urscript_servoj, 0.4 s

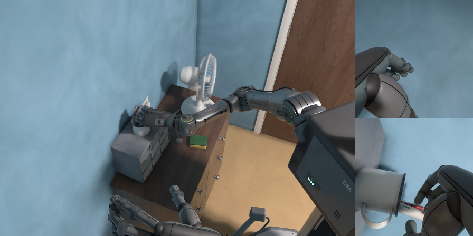R joints -7 51 110 -26 -64 11, 516 -742 338, 8 -93 -35, 98 0 21, 19, tips 20 29 129, 20 80 130, 8 52 82, -12 48 71, -26 48 65. L joints 77 19 101 44 -72 73, 704 -10 950, 22 -95 -22, -89 -10 -44, 114, tips 18 13 147, 25 -124 148, 5 -124 149, -15 -125 145, -33 -123 122. Torso joints 926. Camera 761 307 1571, -23 -60 -77, -93 38 -1
servoj([-0.1163, 0.8834, 1.9276, -0.4595, -1.1237, 0.1856]) # right
rq_move(212) # right
set_thumb([0.020, 0.029, 0.129]) # right
set_index([0.020, 0.080, 0.130]) # right
set_middle([0.008, 0.052, 0.082]) # right
set_ring([-0.012, 0.048, 0.071]) # right
set_little([-0.026, 0.048, 0.065]) # right
servoj([1.3490, 0.3251, 1.7686, 0.7600, -1.2541, 1.2750]) # left
rq_move(0) # left
set_thumb([0.018, 0.013, 0.147]) # left
set_index([0.025, -0.124, 0.148]) # left
set_middle([0.005, -0.124, 0.149]) # left
set_ring([-0.015, -0.125, 0.145]) # left
set_little([-0.033, -0.123, 0.122]) # left
set_torso([0.926])

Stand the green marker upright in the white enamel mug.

servoj([-0.1049, 0.8406, 2.0050, -0.4714, -1.1916, 0.1214]) # right
rq_move(186) # right
set_thumb([0.018, 0.021, 0.132]) # right
set_index([0.018, 0.090, 0.132]) # right
set_middle([0.007, 0.051, 0.088]) # right
set_ring([-0.012, 0.048, 0.076]) # right
set_little([-0.025, 0.048, 0.070]) # right
servoj([1.3486, 0.3261, 1.7689, 0.7610, -1.2536, 1.2753]) # left
